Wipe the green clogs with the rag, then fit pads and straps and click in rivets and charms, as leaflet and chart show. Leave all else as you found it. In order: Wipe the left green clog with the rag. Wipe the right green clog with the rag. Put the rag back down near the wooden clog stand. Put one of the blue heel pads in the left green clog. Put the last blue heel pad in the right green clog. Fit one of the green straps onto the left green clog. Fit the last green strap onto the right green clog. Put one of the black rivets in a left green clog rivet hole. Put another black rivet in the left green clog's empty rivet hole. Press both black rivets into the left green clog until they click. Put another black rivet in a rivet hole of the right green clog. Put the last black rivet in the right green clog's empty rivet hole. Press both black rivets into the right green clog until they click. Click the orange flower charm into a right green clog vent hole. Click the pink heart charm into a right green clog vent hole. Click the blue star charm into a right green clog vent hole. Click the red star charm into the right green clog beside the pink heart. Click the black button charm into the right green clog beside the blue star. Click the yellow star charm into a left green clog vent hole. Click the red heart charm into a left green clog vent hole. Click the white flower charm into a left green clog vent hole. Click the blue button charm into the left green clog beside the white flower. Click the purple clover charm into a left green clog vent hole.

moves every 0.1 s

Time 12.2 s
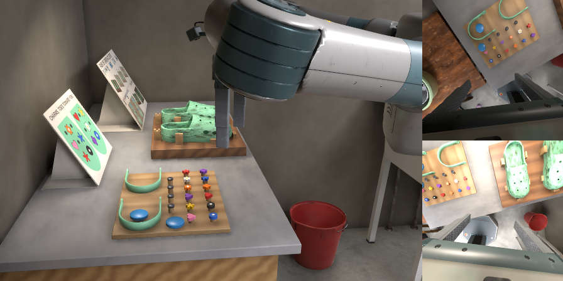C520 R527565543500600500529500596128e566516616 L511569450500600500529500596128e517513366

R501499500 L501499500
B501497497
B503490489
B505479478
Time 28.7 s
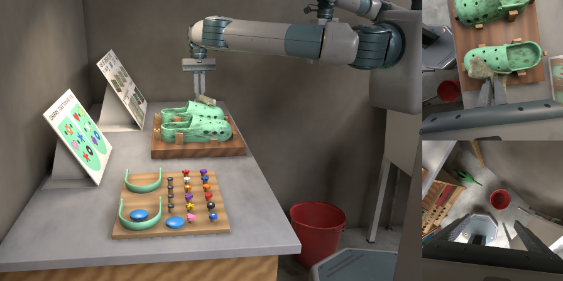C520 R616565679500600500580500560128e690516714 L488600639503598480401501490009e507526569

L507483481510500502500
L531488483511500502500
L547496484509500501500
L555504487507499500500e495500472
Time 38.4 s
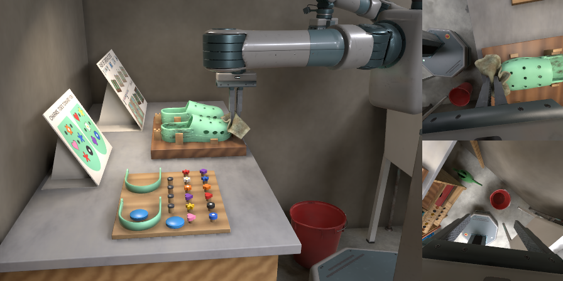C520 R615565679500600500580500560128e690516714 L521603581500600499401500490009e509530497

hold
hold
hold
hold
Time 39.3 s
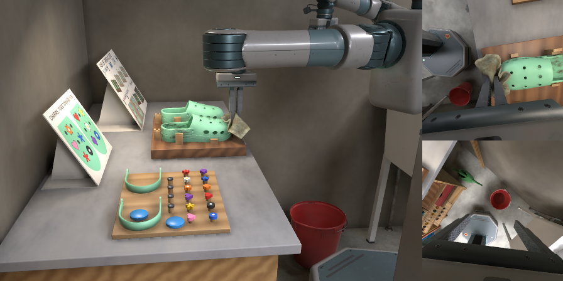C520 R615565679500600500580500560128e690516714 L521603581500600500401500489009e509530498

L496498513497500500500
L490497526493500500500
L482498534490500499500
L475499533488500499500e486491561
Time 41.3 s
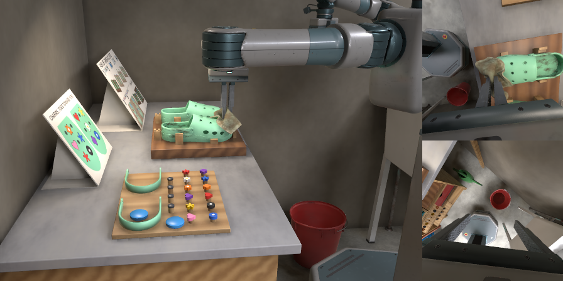C520 R616565679500600500580500560128e690516714 L515599582499600499400499490009e508529499

L487497488501499499500
L469493491
L459491494
L456489495
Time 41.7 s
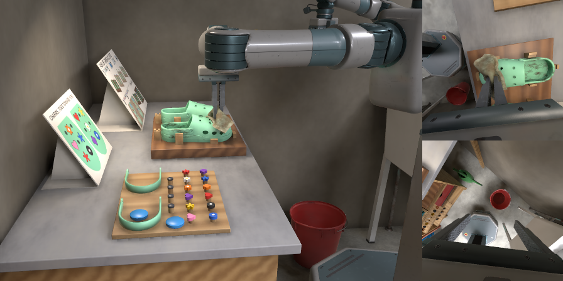C520 R615565679500600500580500560128e690516714 L505597579501600500401501490009e510530495

L456488495
L456487494
L455489494
Re500501500 L455493493e498495506
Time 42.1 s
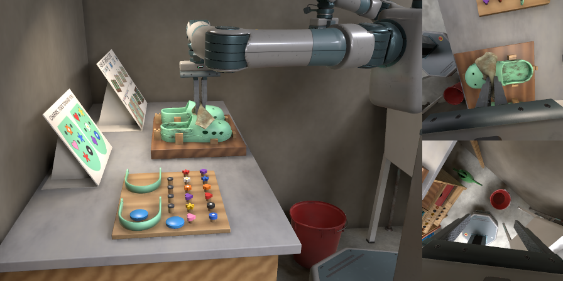C520 R616565678500600500580500560128e690516714 L491593578502600500401502490009e510529495

L456502493
L458515493
L469532495
L481543497
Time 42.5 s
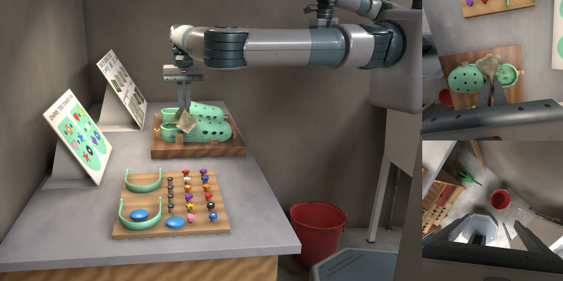C520 R615565679500600500580500560128e690516714 L478599576501600499401501489009e509529497

L484533496
L480521494
L481509494
L489504496
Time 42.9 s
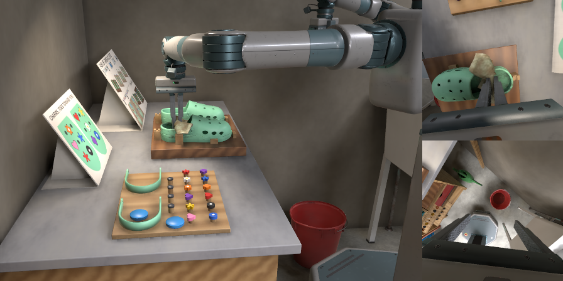C520 R616565679500600500580500560128e691516714 L472606574501600500401501489009e509531498

L507502499
L519502501
L509502503
L491502504
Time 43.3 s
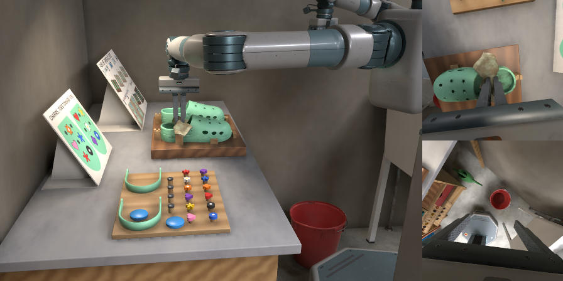C520 R615565678500600500580500560128e690516714 L474606575499600500401499489009e509531497

L486501505
L494501505
L510501504
L518501502
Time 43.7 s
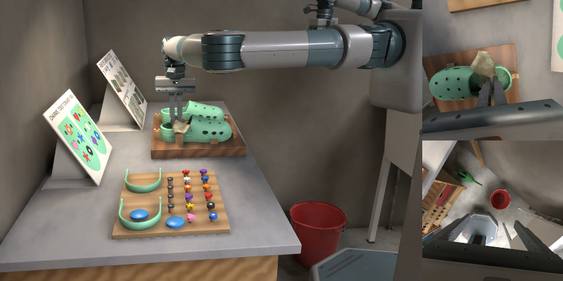C520 R615565678500600500580500560128e690516714 L472606576500600499401500489009e508531499

L505501499
L489501495
L490501494
L502501496
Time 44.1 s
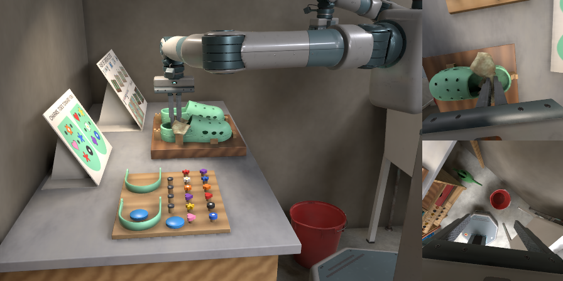C520 R616565679500600500580500560128e691516714 L471606575501600500401501489009e508531499

L513501499
L514501500
L499501501
Re499502500 L484501500e496497512
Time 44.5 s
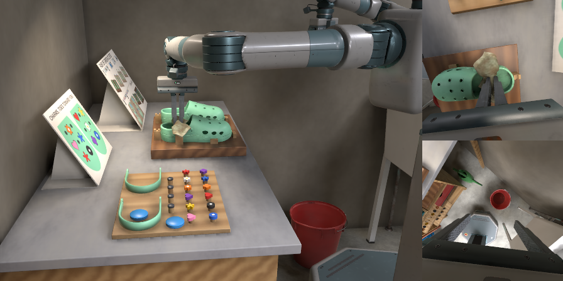C520 R616565678500600500580500560128e690516714 L472606575500600500401500490009e509531498

L491501502
L508501503
L516501502
L511501500
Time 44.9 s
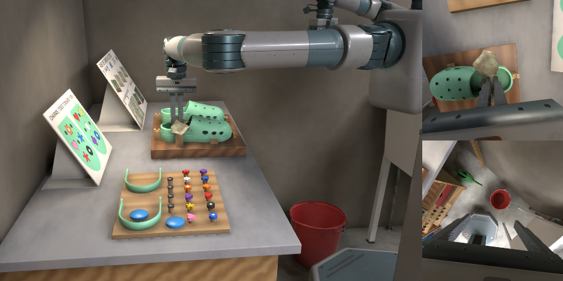C520 R615565678500600500580500560128e690516714 L472606576499600500401499489009e508531499

L494499498
L479495496
L472486495
L474477496
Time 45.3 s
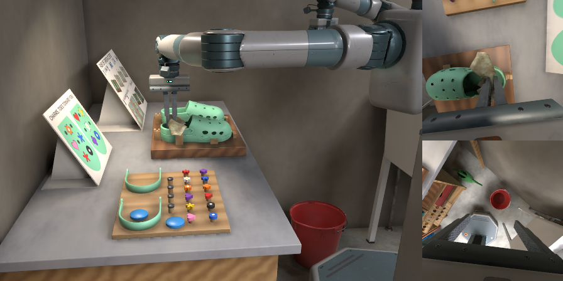C520 R615565679500600500580500560128e690516714 L466604575501600500401501489009e508530500

L478469497
L483465498
L489465499
L495468500
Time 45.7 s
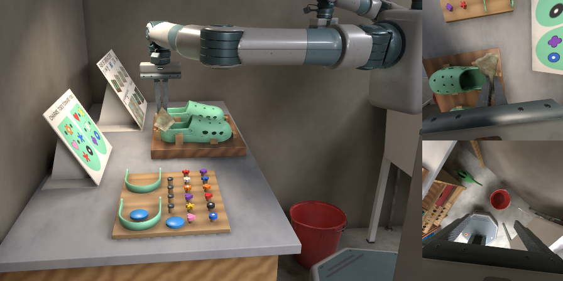C520 R616565678500600500580500560128e691516714 L460593574500600500401500489009e507528502

L499478500
hold
L502495500
hold
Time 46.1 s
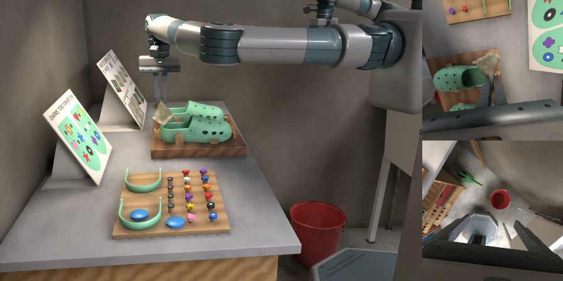C520 R615565678500600500580500560128e690516714 L460589574500600500401500489009e507527503

hold
hold
hold
hold
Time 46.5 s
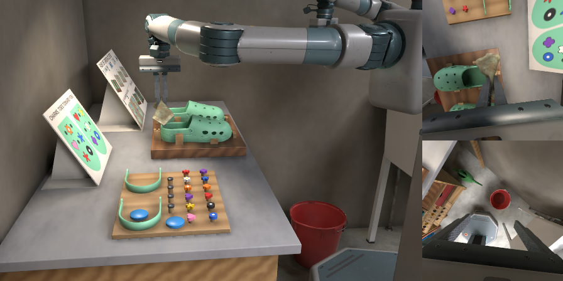C520 R615565678500600500580500560128e690516714 L460589574500600500401500489009e507527503

L504497510500503500500
L507495523500507500500e495494519
L511493539500512500500e492491531
L513492550500517500500
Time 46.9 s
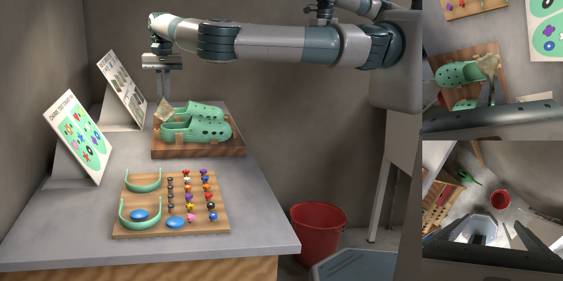C520 R615565678500600500580500560128e691516714 L462588582500600500400500498009e506525508

L515493555500521500500
L516494556500523500500
L516495554501524501500
L515496551501524500500
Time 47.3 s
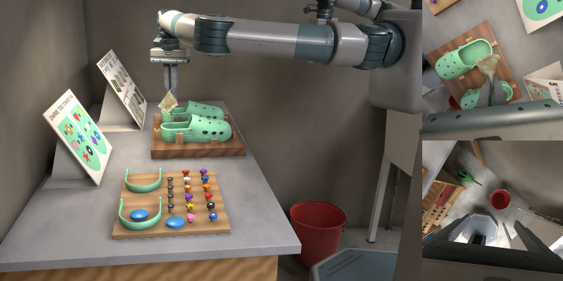C520 R615565679500600500580500560128e690516714 L466586601500600499403500524008e503523522

L514497549501524500500
L514498548500524500500
L513498547500524501500
L513498547500524501500
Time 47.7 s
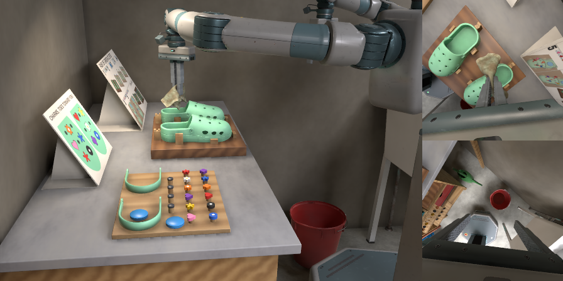C520 R615565679500600500580500560128e690516714 L470586618500600499413501550008e502522537

L513498546501524500500
L513498546501524500500e505495545
L513499546501524500500e506498547
L513498546500524501500e508499549
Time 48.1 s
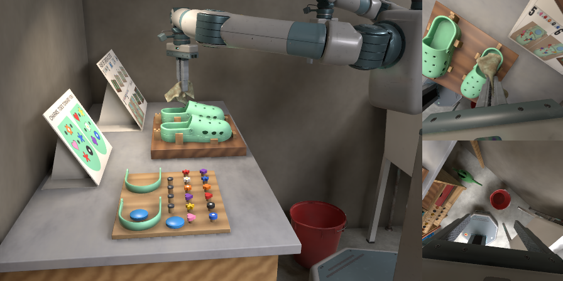C520 R615565679500600500580500560128e690516714 L474586633501600500430501572008e503521551

L514499547500524501500e510501549
L514500548500524501500e513501550
L514500550501524500500
L515500551501524500500
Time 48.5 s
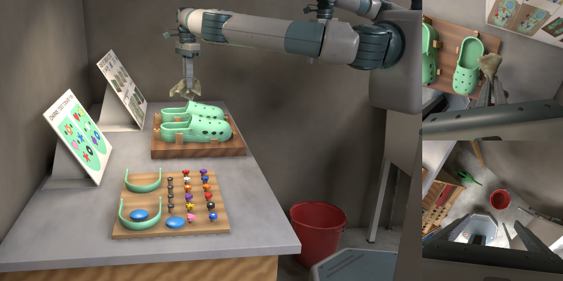C520 R616565679500600500580500560128e690516714 L478586650501600499453501588008e507521568

L516501554501524500500
L516503557500523501500
L516510557500522501500
L515518554500519501500
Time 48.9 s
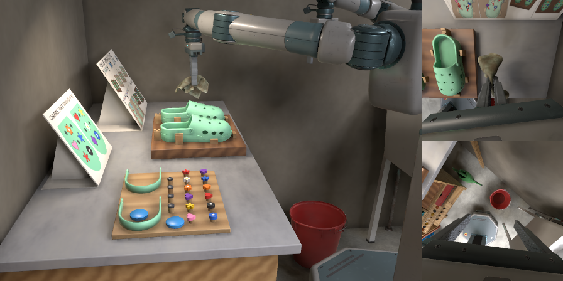C520 R616565679500600500580500560128e690516714 L483588669501600499477501597008e515523589

L511534537501513501500
L506547519
L502551504
L500549499
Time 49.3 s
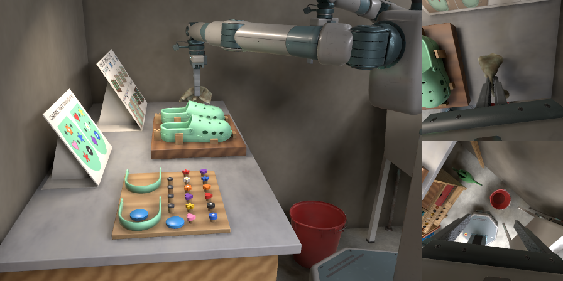C520 R616565679500600500580500560128e690516714 L485604677500600500485501599008e522531600

L501544498
L501540498
L502535499
L501530498
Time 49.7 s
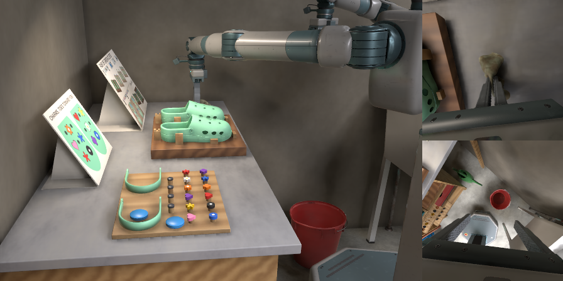C520 R616565679500600500580500560128e690516714 L485617677500600500485500599008e523539601

L501519498
hold
hold
hold
L502499499500501500500
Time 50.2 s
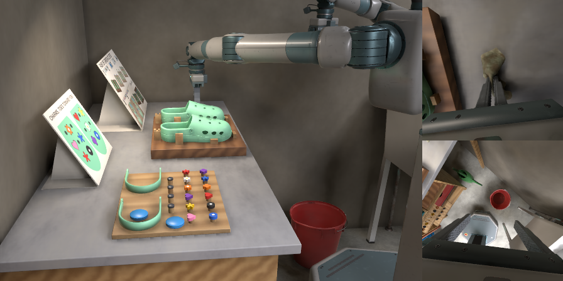C520 R616565679500600500580500560128e690516714 L485621677500600500485500599008e523541601

hold
L502499499500501500540
L501499499500501500540
L501499498500501500538
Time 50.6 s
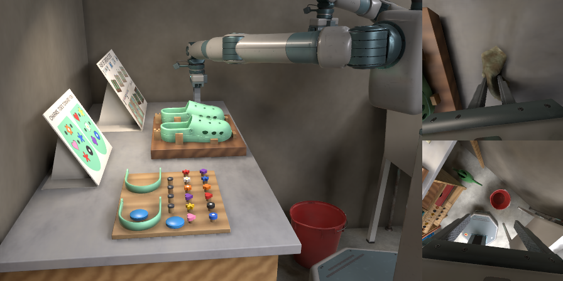C520 R616565679500600500580500560128e690516714 L485621677500600500486500599045e524542601

hold
hold
hold
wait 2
L502493499
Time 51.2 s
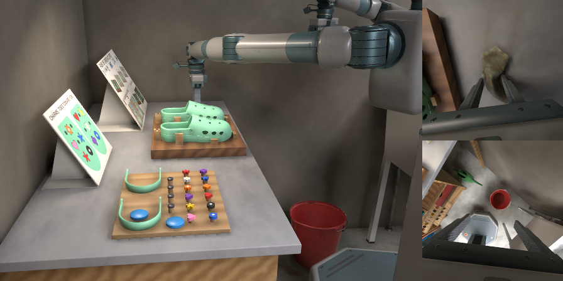C520 R616565679500600500580500560128e690516714 L485621677500600500486500599053e524542601

L502482499
L501468498
L500456497
L494453489500499500500
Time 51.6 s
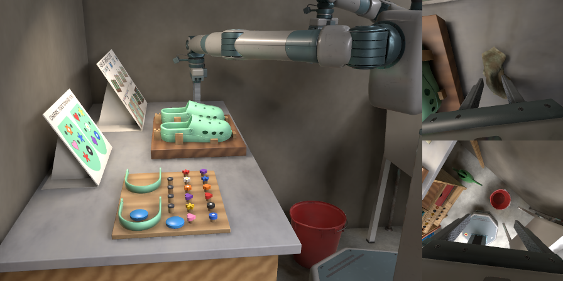C520 R616565679500600500580500560128e690516714 L485613677500600500486500599053e522537600

L483456477500498500500
L474464464500497500500
L467472453500496500500
L467479445500496500500
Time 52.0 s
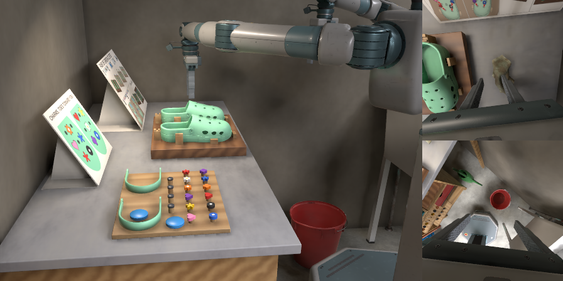C520 R616565679500600500580500560128e690516714 L477600667500600500484500599053e516530591

L469484440500496500500
L473488437500496500500
L476490436500495500500
L478492435500495499500e483494444
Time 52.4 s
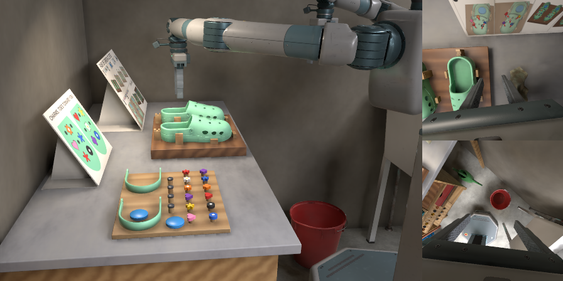C520 R616565679500600500580500560128e690516714 L467595647499600500479500598053e507527570

L480493434500494499500
L482494434500495499500
L483495434499494500500
L484496433499494500500
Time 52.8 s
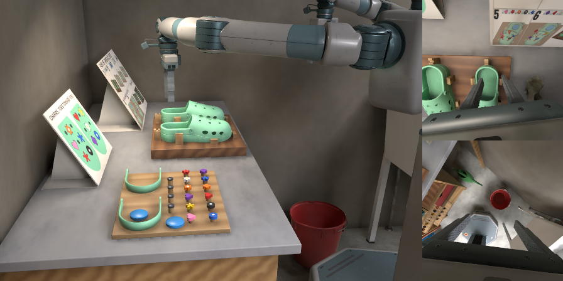C520 R616565678500600500580500560128e690516714 L460594624500600500472500596053e503525549

L485497433499494500500
L486498432500494500500
L488498432500494500500
L489499432500494500500
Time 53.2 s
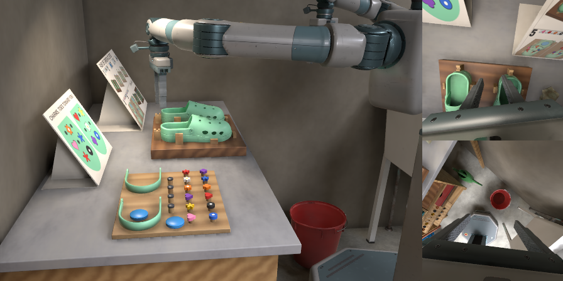C520 R615565678500600500580500560128e690516714 L455593602500600500465500594053e502526529

L489500433499494499500
L490501433499494499500
L491502433500494500500
L492503432500494500500
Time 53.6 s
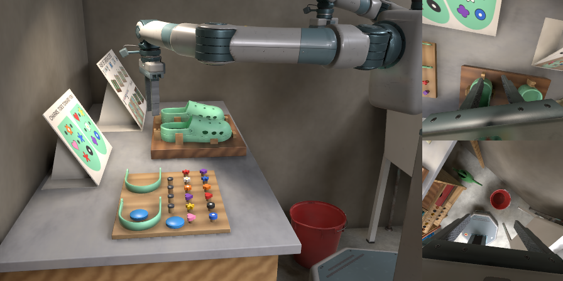C520 R615565679500600500580500560128e691516714 L451594579500600500459500591053e504528512

L493504431500494500500
L494504431499494500500
L495505432499494500500
L497507432499495500500
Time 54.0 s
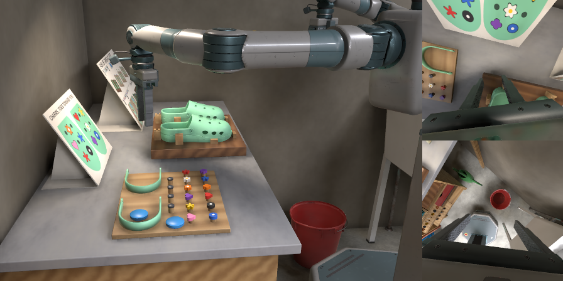C520 R615565678500600500580500560128e691516714 L448596555500600500453500588053e510530496

L498508432500495500500
L500510432500495500500
L501512433500495500500
L504514433500495500500
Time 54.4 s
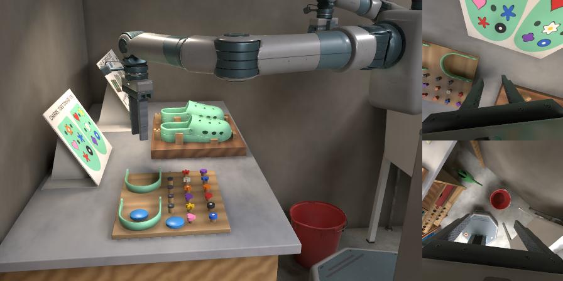C520 R615565678500600500580500560128e691516714 L447600532500600500447500585053e516532482

L507517434500495500500
L511520437499495500500
Re498500500 L514522443499496500500e523506469
L516522452499497500500
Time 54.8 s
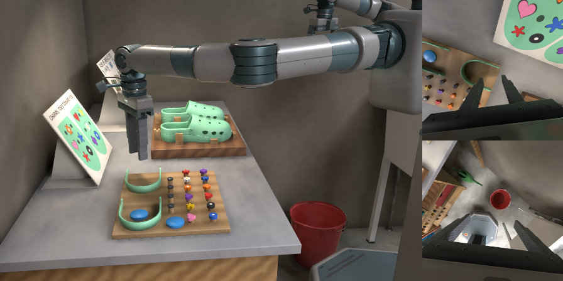C520 R616565678500600500580500560128e691516714 L450607511500600500443500582053e525533470

L514519463500498500500
L511513475
L507506486500499500500
hold
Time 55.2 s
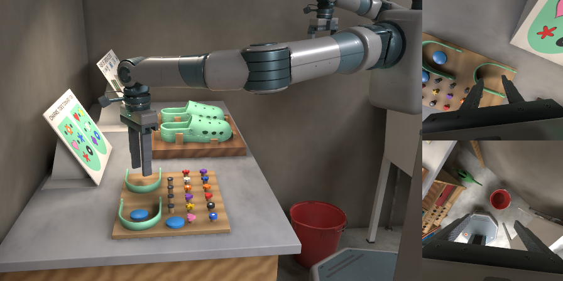C520 R616565678500600500580500560128e691516714 L454612501500600500441500581053e530535464

hold
L501499500
hold
L501498499
L505491493500501501500
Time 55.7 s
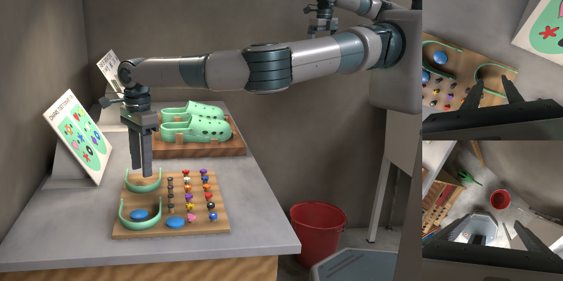C520 R615565678500600500580500560128e691516714 L454612500500600500441501581053e530535464

L509485484500503501500
L516480471500505500500
L521479460500507500500e524504477
L526482451500509500500e531504472
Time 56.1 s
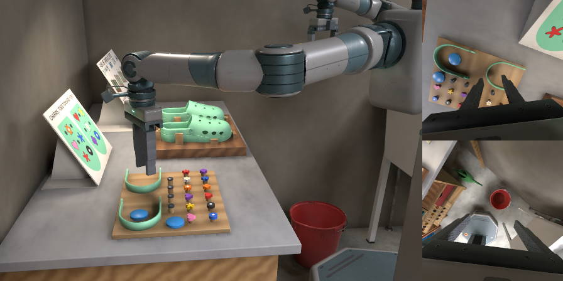C520 R616565678500600500580500560128e691516714 L459606490500600500446500584053e536535458

L528487446500511500500e535505471
L530492443500512500500e536504472
L530496442500512499500e535503475
L530501442500512499500e535503477
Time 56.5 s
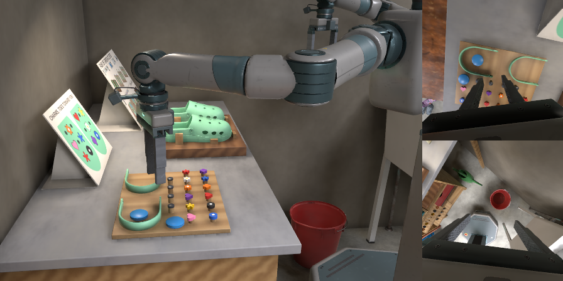C520 R616565678500600500580500560128e691516714 L469604471500600500458500591053e549537448

L530506443500511500500e534505479
L528511447499510500500e532506482
L525515453499509500500
L520517463500507500500
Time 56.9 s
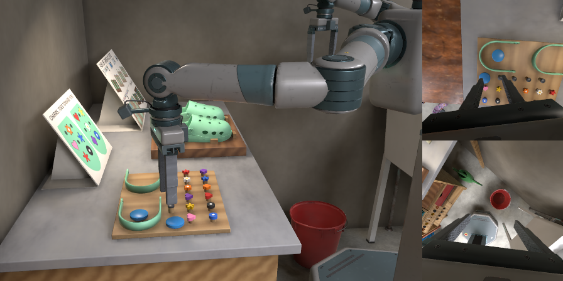C520 R616565678500600500580500560128e691516714 L477608454500600500469500595053e561538441

L515517473500505500500
L509511485
hold
hold
